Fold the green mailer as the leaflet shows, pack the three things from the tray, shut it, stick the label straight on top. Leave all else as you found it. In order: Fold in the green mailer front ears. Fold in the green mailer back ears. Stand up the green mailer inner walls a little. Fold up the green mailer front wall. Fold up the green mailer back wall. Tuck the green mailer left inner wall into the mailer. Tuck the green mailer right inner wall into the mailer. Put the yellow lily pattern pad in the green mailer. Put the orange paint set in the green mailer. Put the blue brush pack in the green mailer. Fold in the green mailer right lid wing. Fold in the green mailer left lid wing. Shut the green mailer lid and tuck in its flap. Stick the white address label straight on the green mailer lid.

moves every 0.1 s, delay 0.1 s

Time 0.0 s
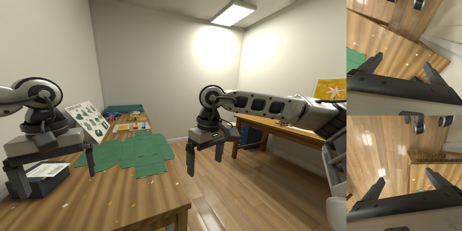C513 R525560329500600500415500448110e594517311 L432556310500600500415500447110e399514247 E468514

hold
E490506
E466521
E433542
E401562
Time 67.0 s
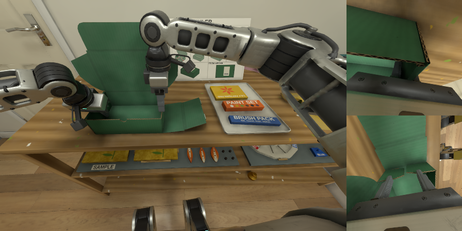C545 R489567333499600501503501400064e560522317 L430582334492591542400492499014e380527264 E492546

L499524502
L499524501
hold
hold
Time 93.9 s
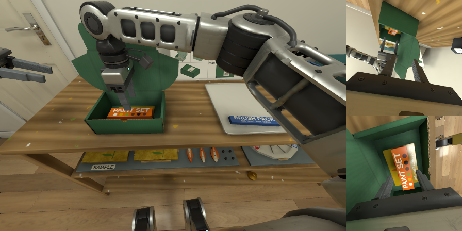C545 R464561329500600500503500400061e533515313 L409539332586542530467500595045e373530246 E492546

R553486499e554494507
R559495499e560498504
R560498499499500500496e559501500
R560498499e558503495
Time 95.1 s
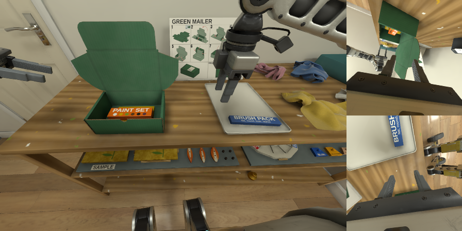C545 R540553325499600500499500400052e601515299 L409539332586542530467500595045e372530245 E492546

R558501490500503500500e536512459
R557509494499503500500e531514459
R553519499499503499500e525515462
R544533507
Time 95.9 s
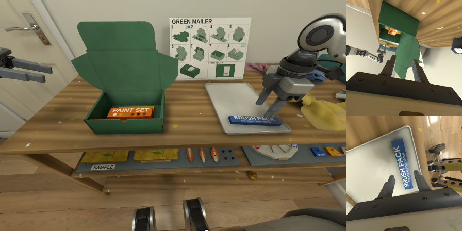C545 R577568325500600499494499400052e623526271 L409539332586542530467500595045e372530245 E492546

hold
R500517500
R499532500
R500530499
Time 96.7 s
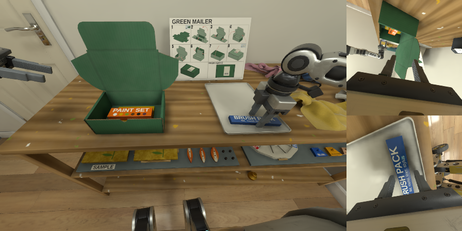C545 R577582325500600499494499400052e624528270 L409539332586542530467500595045e372530245 E492546

hold
R500500500
R500500500500500500494
hold
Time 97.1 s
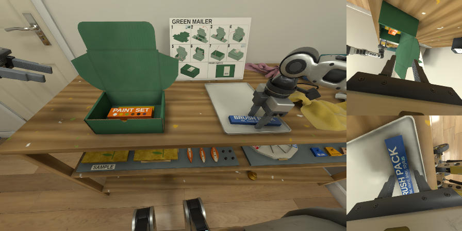C545 R577583325500600500494500400052e624529270 L409539332586542530467500595045e372530245 E492546

R500500500500500500494
hold
R500500500500500500494
hold
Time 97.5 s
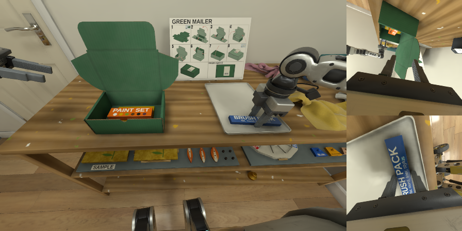C545 R577583325500600500494500400034e624529270 L409539332586542530467500595045e372530245 E492546

R500500500500500500494
hold
hold
R500500500500500500504
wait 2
R500473499
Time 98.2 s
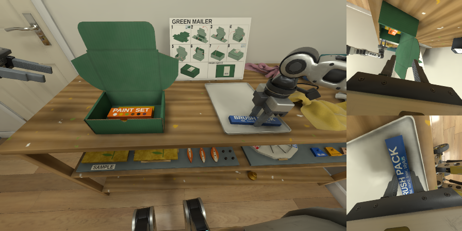C545 R577583325500600500494500400033e624529270 L409539332586542530467500595045e372530245 E492546

R499447499
R492439499500499500500
R482446500e491483518
R463464502500498500500e484484530
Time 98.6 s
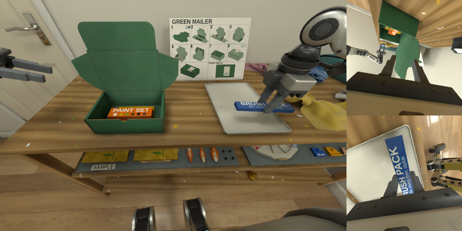C545 R574562325500600500495500400033e623526272 L409539332586542530467500595045e372530246 E492546

R447483505500497500500e476486539
R439496507499496500500e471488542
R438499507500496500500e466488541
R438501506500497501500
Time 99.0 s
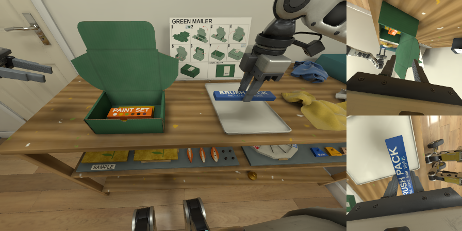C545 R552555327501600500499500400033e613519288 L409539332586542530467500595045e372530245 E492546

R438502505500498501500
R438502503
R438501502501499500500
R438501502e449491524
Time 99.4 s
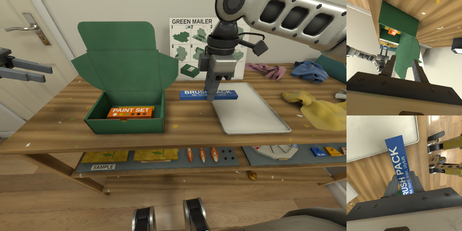C545 R524556328501600499502499400033e594516304 L409539332586542530467500595045e372530245 E492546

R438501501e446492520
R438501501500500501500e446493515
R438501501
R438501502
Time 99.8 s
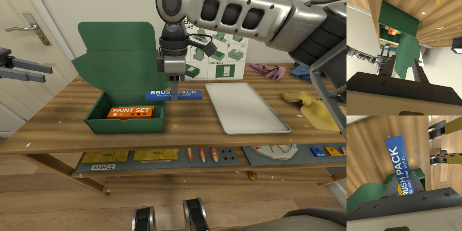C545 R497556329500600499502499400033e570512314 L409539332586542530467500595045e372530245 E492546

R438502502
R438504501
R442509501
R458527503e458512493
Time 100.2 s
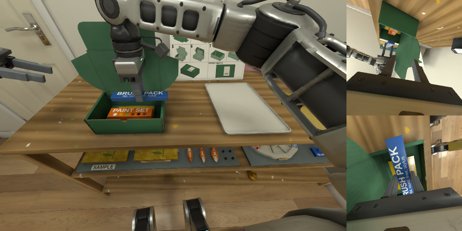C545 R470558329500600499502499400033e543512314 L409539332586542530467500595045e372530245 E492546

R476543504e478518497
R491539503
R498525501
R501512501
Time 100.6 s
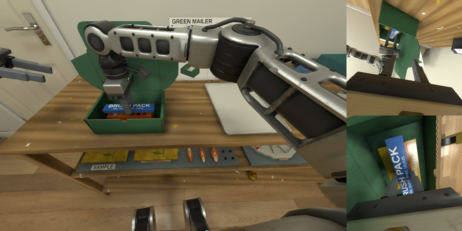C545 R460572330500600500502500400033e530519312 L409539332586542530467500595045e372530245 E492546

R501504501
hold
hold
R501501501500500500517
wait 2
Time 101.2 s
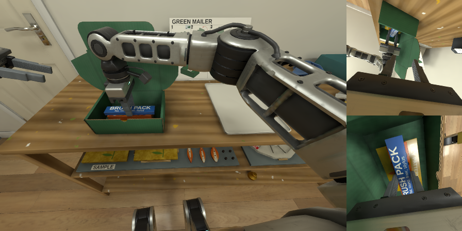C545 R460574330500600500502500400040e530520313 L409539332586542530467500595045e372530246 E492546

hold
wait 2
R500487499
R500466498
R507453497500500501495
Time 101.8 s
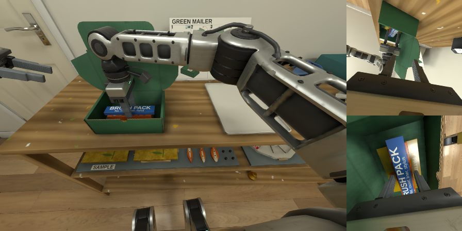C545 R460572330500600500502500400050e530520313 L409539332586542530467500595045e372530245 E492546

R518453496500500503500
R530461496500500506491e540479505
R539471495500500507500e553487506
R545477495499500508492e559495504
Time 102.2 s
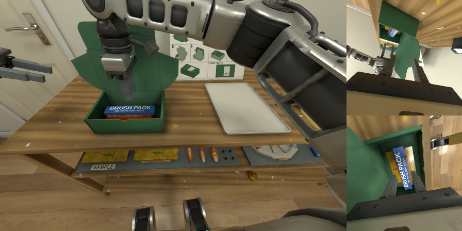C545 R468553328495600500502500400038e540510313 L409539332586542530467500595045e373530245 E492546

R546479495499500509500
R536484495499500507500
R517492497
hold
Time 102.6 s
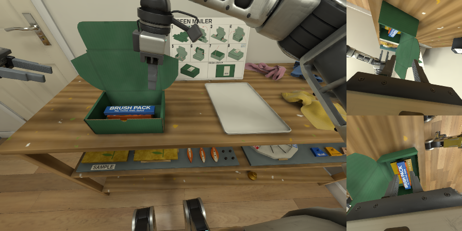C545 R486544326482598500502500400030e564509314 L409538332586542530467500595045e372530246 E492546

hold
hold
R506477504500500507487 L502500513500499500500
R511455509500500514480 L504500527500498500500
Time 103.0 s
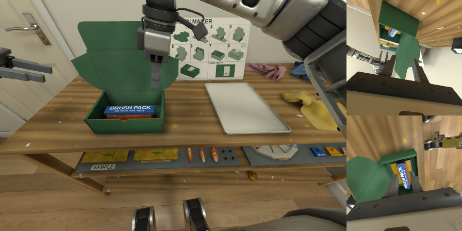C545 R487543326482598499502500400030e564509314 L409539332586542530467500595045e372530246 E492546

R513451520502501516500 L507500532500498500500
R510458531503501513500 L508500531
R507468543505502509500e501492497 L513500526500502500500
R504477551506503507500e492491499 L521500520500505500500
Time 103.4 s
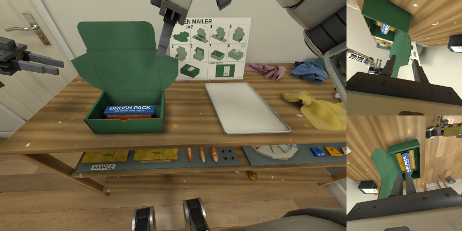C545 R491524334462593502501502400010e572507312 L411539344585542531465500594045e377530257 E492546

R494483550506503505500 L527501511500508500500
R482486543506503503500 L530501504500511500500
R464492526 L531500500500512500500e512497519
R449498510502501499500 L532500500500512500500e513496519
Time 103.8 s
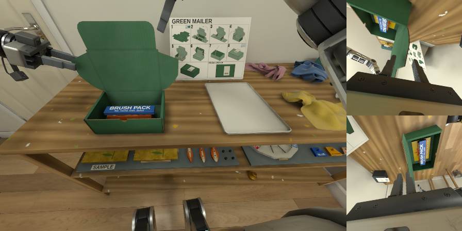C545 R489515355455589511497510401010e563503312 L422539350588542521477500597045e383530268 E492546

R442501502501500498500 L532500499500512500500
R445502500501500498500 L529500499500512500478
R466502500501500498500 L517500499
L506499500500502500500
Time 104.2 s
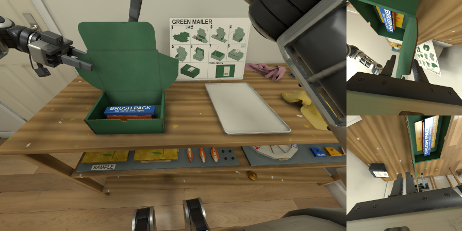C545 R467515358457589512497512401010e538499309 L436539349591542504495500600043e390529276 E492546

R499500500
L501500500500500500478
hold
hold
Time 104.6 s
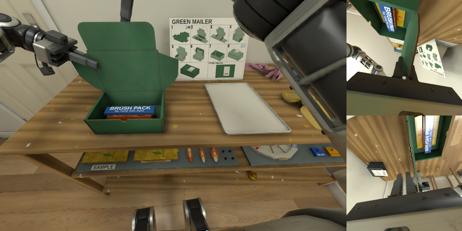C545 R464515358458590513497512401010e534499308 L437539349591542502497500600003e390529277 E492546

hold
L499501499
L499503499
L499506500
hold
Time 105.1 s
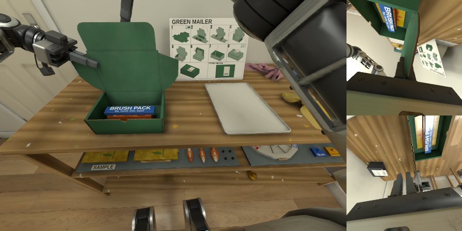C545 R464515358458590513497513401010e534499308 L437539349591542503497499600003e390529277 E492546

hold
hold
hold
R500501487498499500519
R500504475495498500540
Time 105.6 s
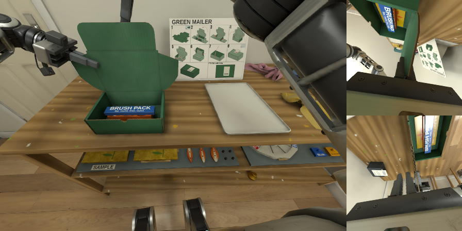C545 R464515357458590512497512401010e534499308 L437539349591542503497499600003e390530277 E492546

R501514475493497500531
R500526478492496499500e516514508
R501536485493497499497e514518510
R501541492495498499482e515521509
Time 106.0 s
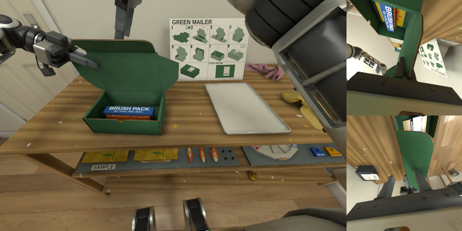C545 R464521347457590502501503400054e542503312 L438539349591542502499499600004e390530277 E492546

R501541501e511521508
R500538507 L499506500
R500526506
R500508504500500499519
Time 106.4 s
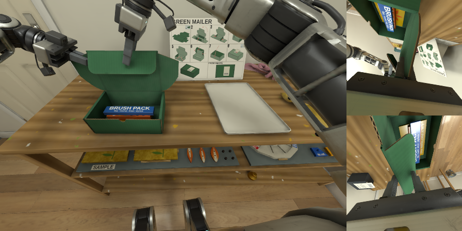C545 R464536346457590499502500400036e547511315 L437539349591542503498498600003e390530277 E492546

R502480501
R507456501501500499504
R523452507503500500500
R538463513503501501485
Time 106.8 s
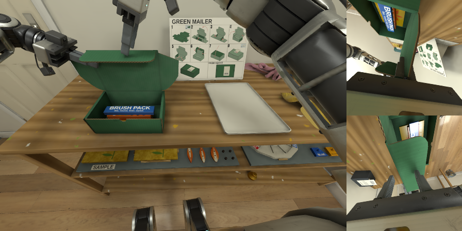C545 R467524347458591500502501400054e545507313 L437539349591542503497498600003e390530277 E492546

R546480522501505508500e542499501
R546495527500509515486
R546507530500511520500
R542516528501512523504
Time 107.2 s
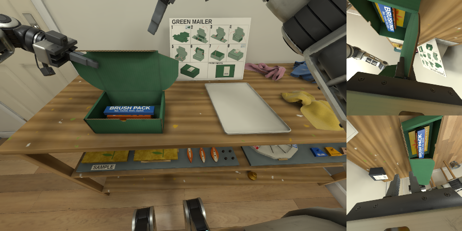C545 R486517356444583506492502400025e562506313 L437539349591542503498498600003e390530277 E492546

R531531519503514525500
R520543509504515525504e563555479
R512550502505513524500e553551472
R506550499506509521500
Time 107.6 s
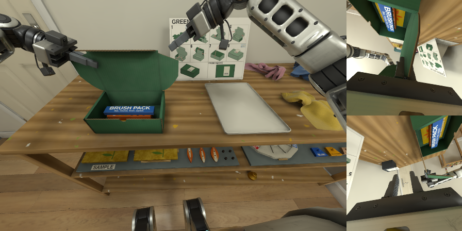C545 R499532363421556524471500404030e589528309 L437539349591542503498499600003e390530277 E492546

R502533498504505513500
R500512499
hold
hold
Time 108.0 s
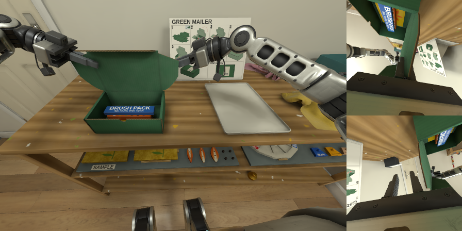C545 R500544362415542532465500406030e600541301 L437539349591542503498499600003e390530277 E492546

hold
hold
R499500501
R499501502
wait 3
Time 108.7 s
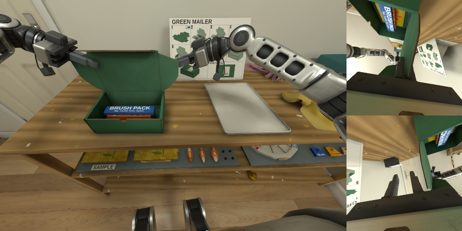C545 R500544363415542532465500406030e599541301 L437539349591542503498499600003e390530277 E492546

R498500484500497500523
R495500469500493500535
R486500467500486500500
R475500473500480500500
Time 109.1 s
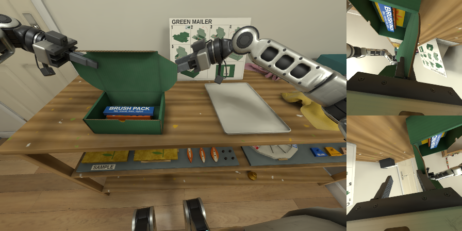C545 R499544355413542526472500404064e601541299 L437539349591542502499499600003e390530277 E492546

R466501483500481500500
R461501493500485500490
R460501500500490500500e465499521
R462500504500494500469e467496518
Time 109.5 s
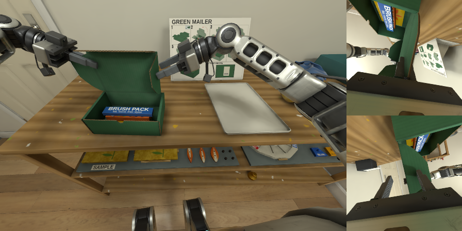C545 R485544348409542502497500400055e591544306 L437539349591542502498499600003e390530277 E492546

R475500504
R487500503500500500479
R493500502
R495501502
